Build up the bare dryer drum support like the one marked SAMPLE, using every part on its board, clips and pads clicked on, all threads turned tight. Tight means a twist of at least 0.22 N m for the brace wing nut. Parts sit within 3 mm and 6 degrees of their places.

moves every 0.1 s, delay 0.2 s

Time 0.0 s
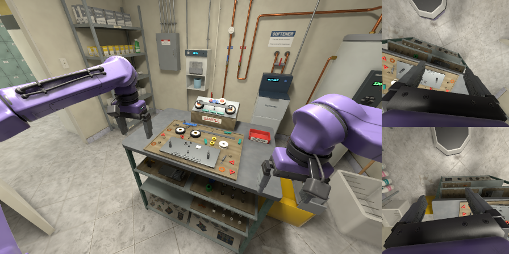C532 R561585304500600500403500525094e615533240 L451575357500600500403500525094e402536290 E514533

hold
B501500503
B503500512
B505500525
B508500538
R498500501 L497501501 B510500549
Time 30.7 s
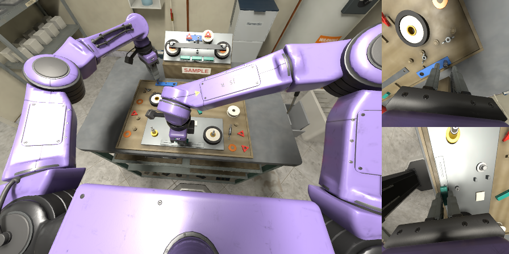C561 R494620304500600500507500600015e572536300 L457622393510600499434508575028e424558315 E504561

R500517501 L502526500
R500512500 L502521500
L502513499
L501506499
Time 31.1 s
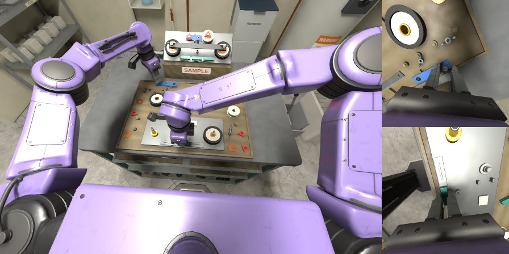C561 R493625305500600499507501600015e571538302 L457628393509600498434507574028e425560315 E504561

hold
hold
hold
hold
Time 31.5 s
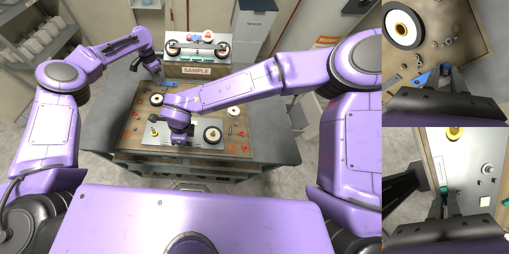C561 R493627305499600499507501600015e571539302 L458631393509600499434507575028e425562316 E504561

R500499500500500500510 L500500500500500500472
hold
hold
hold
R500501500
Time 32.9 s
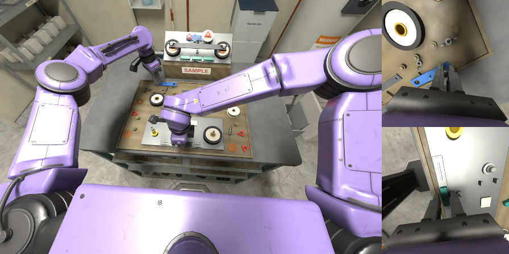C561 R494628305500600500507500600022e570539302 L457631393509600498434507575013e425562316 E504561

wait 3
R500501500
R500506500
R500511500
R500512500
R500511500
R499504500
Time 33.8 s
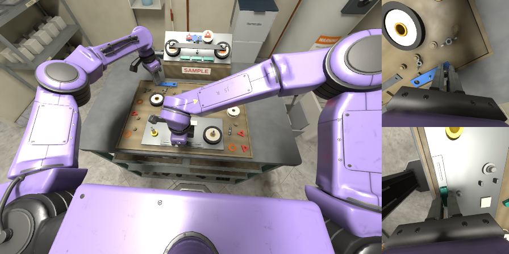C561 R493628305500600500507500600015e570539303 L457632393509600499434507575013e425562316 E504561

R500498500e500496497
R500496500
hold
hold
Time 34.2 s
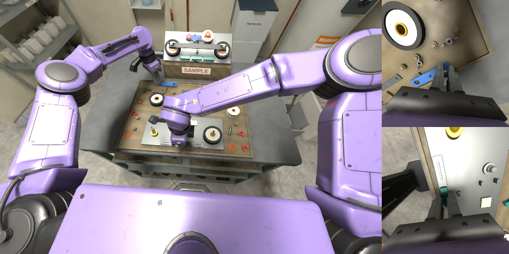C561 R494628305500600500507500600015e570539302 L457631393509600498434507575013e425562316 E504561

hold
hold
R499498500500500500510 L500491499
R499499500 L501481497501502500500
R500501500 L508469488501509500500e488483495
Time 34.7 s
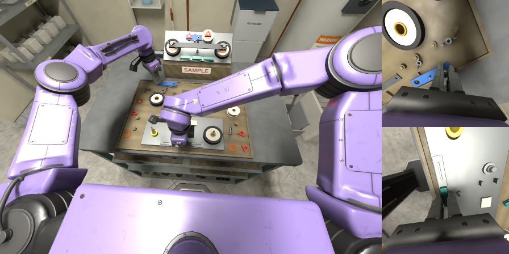C561 R494628304500600500507500600015e570538302 L457631393509600498434507574013e425561315 E504561

R501501499 L516463477500518500500
R502492500 L526466464500532500500
R505482501500502500500 L534474454500545501500
R517471504500511500500 L537481450500554501500e486487492
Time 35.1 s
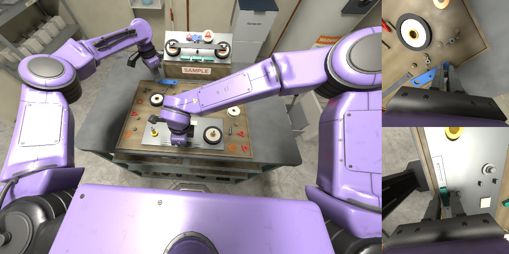C561 R494628305500600500507500600025e570538302 L460623389508600498442506582013e423557314 E504561

R531464508500522500500 L536486450501559502500e489492494
R544464513500537500500 L535488453501560501500e492497496
R552467516500547500500 L533489456501561501500e495499498
R556475516500554500500 L532489458501561501500e497500499
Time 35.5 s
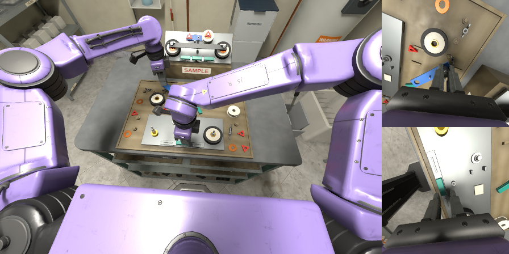C561 R499619306500600500520500598025e576535299 L471617374505600495495505600013e418552311 E504561

R556482516500558499500 L530490459501561500500e498502500
R556490516500559499500 L530490460501561500500e500504501
R556497516500559499500 L529490461501561500500
R557507517500559499500 L530490461501561499500
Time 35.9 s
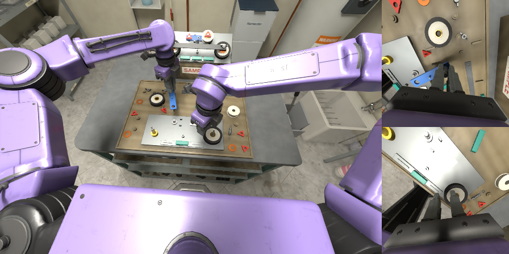C561 R516611312500600500570500571025e592531291 L481614361500600495558504581013e416552311 E504561

R556517516499558500500 L531491460501560499500
R551528515499554500500 L532490459501560499500e506507504
R544536513500546499500 L533490458501560499500e510509506
R533537509500533499500 L534490455501560499500e514510507
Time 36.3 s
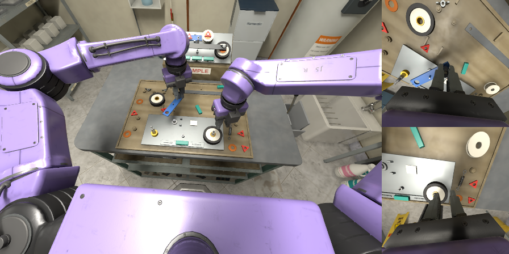C561 R534613317499600500599501515025e605533284 L491611349498600498596502528013e417553311 E504561

R523532506500521499500 L535492454500559498500
R513521503 L530507461500555498500
L522523471500548498500
L513533483500534499500e507533507
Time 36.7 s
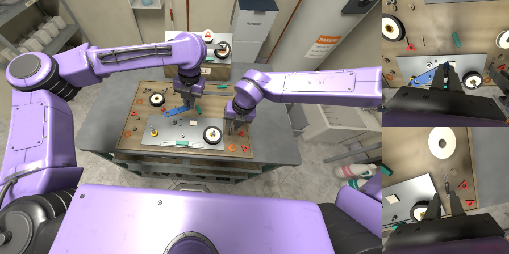C561 R544624320500600499598500480025e612538281 L502608335499600500593501464013e421555313 E504561

L506532492500521499500e502528504
L501522497e500518502
L500512499e501510501
L500504499
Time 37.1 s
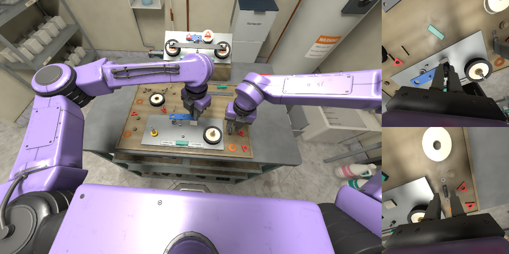C561 R545626321500600499597500477025e612539282 L506617329500600500573500432013e424563315 E504561

hold
hold
hold
hold
hold
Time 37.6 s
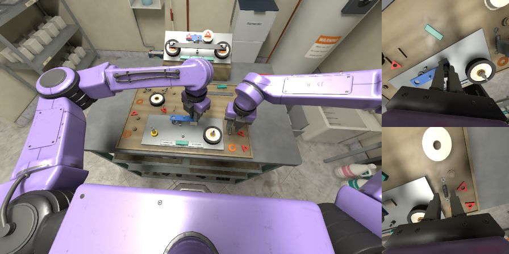C561 R545626321500600500597500477025e612539282 L506619329500600500572500431013e423566316 E504561

hold
R501507500 L500504500
R501515500 L500509500
R501521500 L500513500
R500522500 L500513500
R500517500 L500514500
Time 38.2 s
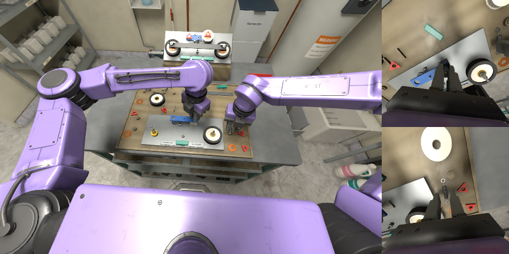C561 R545628321500600500597500477025e612540282 L506621329500600500572500431013e423567316 E504561

R500511500 L500514499
L500511499
R500502500500500500475
hold
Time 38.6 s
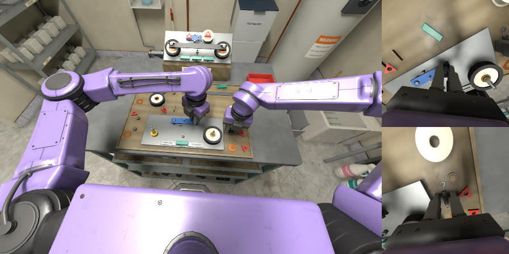C561 R545634321500600499597500477025e611542284 L506625329500600500572500431013e423569316 E504561

hold
hold
L500500500500500500510
hold
hold
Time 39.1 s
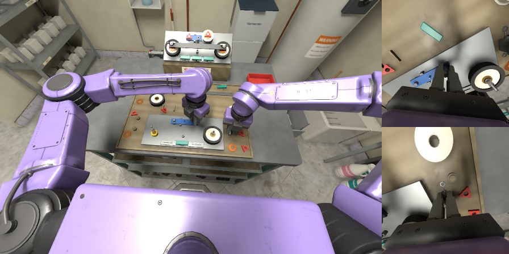C561 R545634321500600499597500477011e611542285 L506626329500600500572500431013e423570316 E504561

hold
R500498500 L499499500
R499490500 L499491500
R498479500 L497481502500499500500
R492463500500499500500 L488472509500496500500e492485497
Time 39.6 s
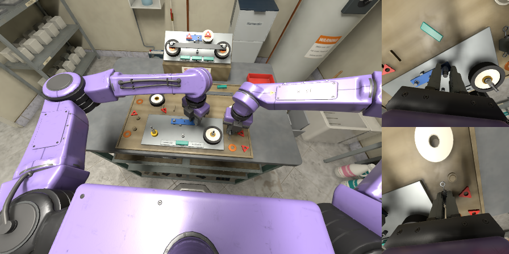C561 R545634321500600499597500477011e611542285 L506626329500600500572500431023e423570316 E504561

R484450500500498500500 L476469518500492500500e483485494
R469445500500496500500 L461478530500486500500e471491490
R453448500500495500500 L447491540500479501540e465495487
R438463501500494499500 L439504545499473501540e463500485
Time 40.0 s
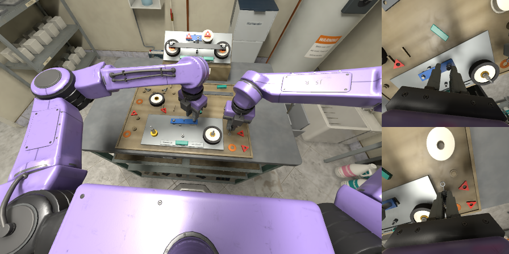C561 R542622321500600500598500478011e610539283 L502618332501600500575500434024e420566315 E504561

R429479501499493500500 L438511547499469500540e466505485
R425496501500493500500 L439516547500468500527e469507485
R424508500500493501500 L440517546500468501500e472508485
R427517500500494501500 L443517543500472501500
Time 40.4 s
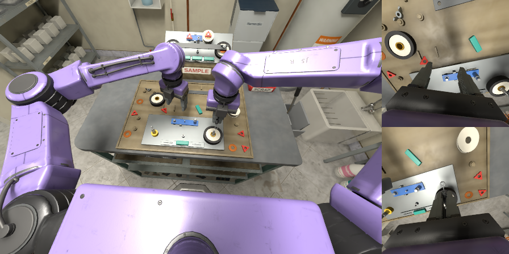C561 R524611321501600500599499485011e600532287 L485619346501600499591499459077e410566311 E504561

R433523500500494501500 L448516538500477501500
R448525500 L458513531500485501500
R465525500 L469509523501491500500
R481519500 L482505514
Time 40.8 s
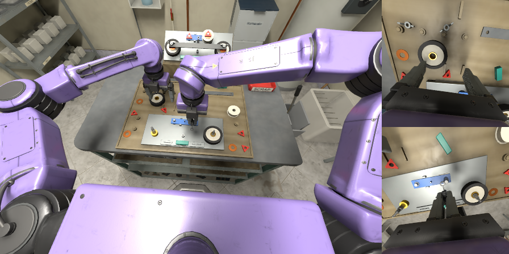C561 R502615321501600499600499492011e580533297 L467624359500600499599500487090e403568306 E504561

hold
hold
L499500501
hold
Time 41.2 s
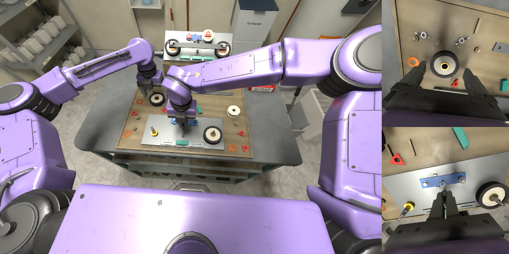C561 R495621321500600500600499493011e571537301 L461626364501600500600499493090e400569305 E504561

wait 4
R501505500 L500506500
R501510500500499500500 L499512500
R501513500 L499517500
R500513500e499504503 L499517500e501510501
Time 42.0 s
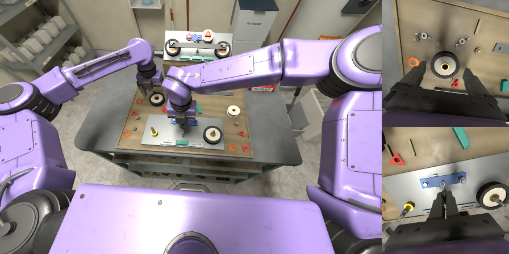C561 R495621321500600500600500493011e571537301 L460626364500600500600500493090e400569305 E504561

R500512500e498504503 L500514500e501509501
R500510499e498503502 L500509500e501507501
R500507500 L500505500500500500500
L500502500500500500460
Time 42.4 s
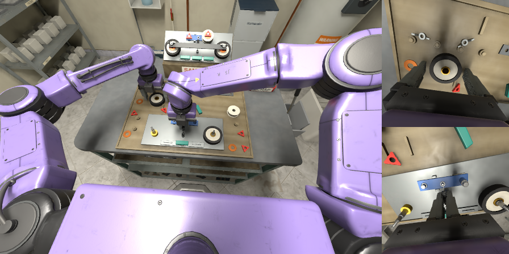C561 R495625321500600500600500494011e570539302 L460631364500600500600500493090e400572305 E504561

L500500500500500500460
L500500500500500500460
L500500500500500500490
R500500500500500500510 L500500500500500500490
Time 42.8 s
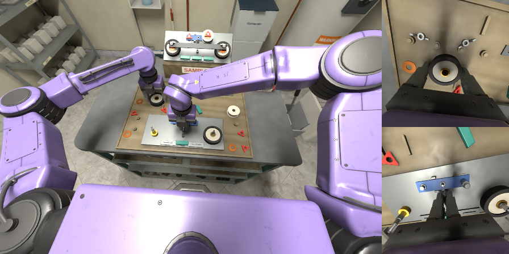C561 R495627321500600500600500494011e570540303 L460632364500600500600500493075e400572305 E504561

L500500500500500500490
R500498500 L500498499
R500490499 L500490499
R503479498 L501479495
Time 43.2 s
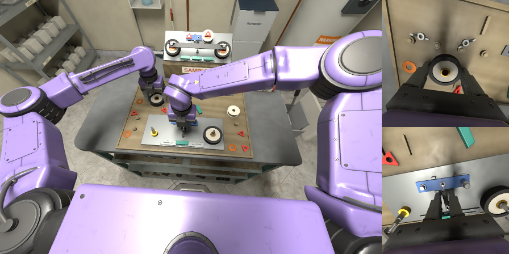C561 R495627321500600500600500494021e570540303 L460632364500600500600500493075e400572305 E504561

R514466494 L502467482
R528459489500500500522 L503460466500501500500
R546461482 L504459449500502500500e477481481
R561469476 L505461437499503501500e475483478
